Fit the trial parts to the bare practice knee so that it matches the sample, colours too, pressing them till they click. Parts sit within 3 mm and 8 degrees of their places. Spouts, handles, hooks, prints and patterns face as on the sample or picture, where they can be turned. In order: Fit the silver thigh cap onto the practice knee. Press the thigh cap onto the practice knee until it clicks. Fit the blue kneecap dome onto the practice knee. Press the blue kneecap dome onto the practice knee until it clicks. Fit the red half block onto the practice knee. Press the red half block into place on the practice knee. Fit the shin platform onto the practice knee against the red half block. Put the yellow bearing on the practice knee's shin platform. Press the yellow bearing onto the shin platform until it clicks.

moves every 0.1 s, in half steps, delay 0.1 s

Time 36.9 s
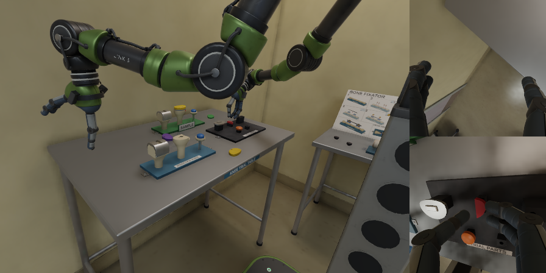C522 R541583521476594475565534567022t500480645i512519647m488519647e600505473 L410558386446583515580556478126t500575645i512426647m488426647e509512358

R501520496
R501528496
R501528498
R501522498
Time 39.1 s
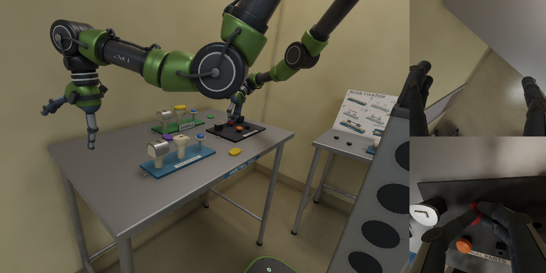C522 R541588520476594475565534567002t500490646i512508647m488510647e599503476 L410558386446583515580556478126t500575645i512426647m488426647e509512358

hold
hold
R503488497
R501476496
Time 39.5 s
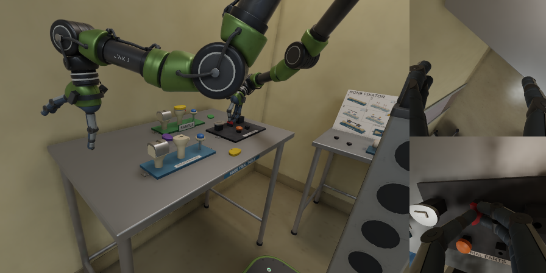C522 R541588520476594475565534567002t500490645i512508646m488510647e599503476 L410558386446583515580556478126t500575645i512426647m488426647e509512358

R496462489
R487454475
R472452444
R453452414502498501500
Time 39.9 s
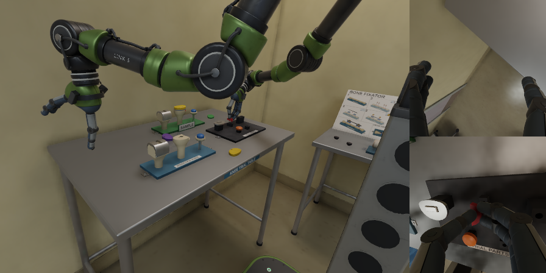C522 R540583518476594476565534568002t500490645i512508646m488510647e600506472 L410558386446583515580556478126t500575645i512426647m488426647e509512358

R440456389
R435460380499498502500
R432466377499498502500
R432470377
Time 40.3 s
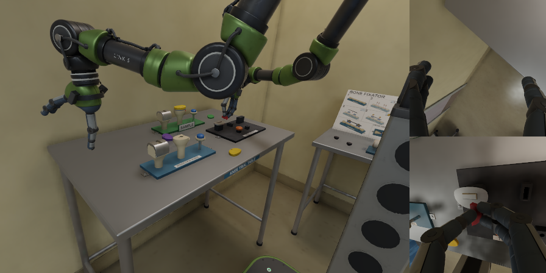C522 R530576501477594476565534568002t500490645i512508646m488510647e602513458 L410558386446583515580556478126t500575645i512426647m488426647e509512358

R432474377499498502500
R433476376
R432478374499498502500
R432478374
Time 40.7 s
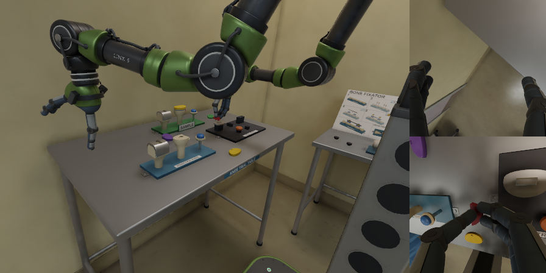C522 R517571479477594475564534569002t500490645i512508646m488510647e603516445 L410558386446583515580556478126t500575645i512426647m488426647e509512358

R432480374499498502500
R432482374
R430484376499498502500
R430484376
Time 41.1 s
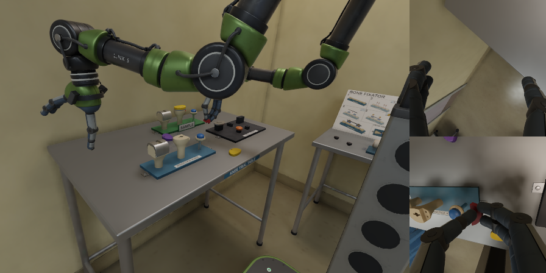C522 R505568458477594475563534570002t500490645i512508646m488510647e602517439 L410558386446583515580556478126t500575645i512426647m488426647e509512358

R432488377
R433492379499498502500
R440496389
R451502404
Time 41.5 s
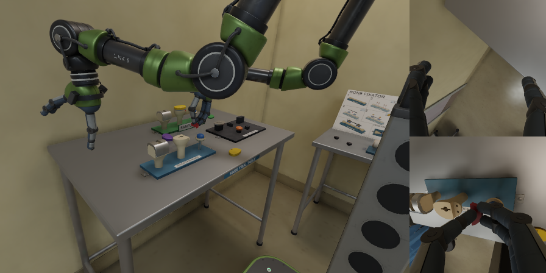C522 R493567438478594475563534570002t500490645i512508646m488510647e598516436 L410558386446583515580556478126t500575645i512426647m488426647e509512358

R467506434
R482506463
R495504485
hold
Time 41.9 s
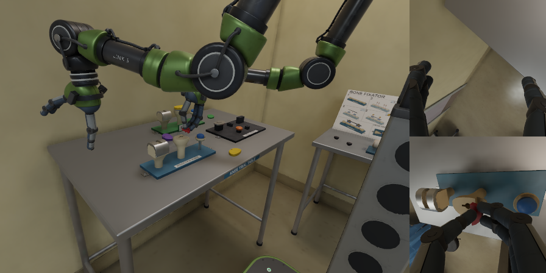C522 R488568430477594474562534570002t500490645i512508646m488510647e595516435 L410558386446583515580556478126t500575645i512426647m488426647e509512358

hold
hold
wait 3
R504498501
hold
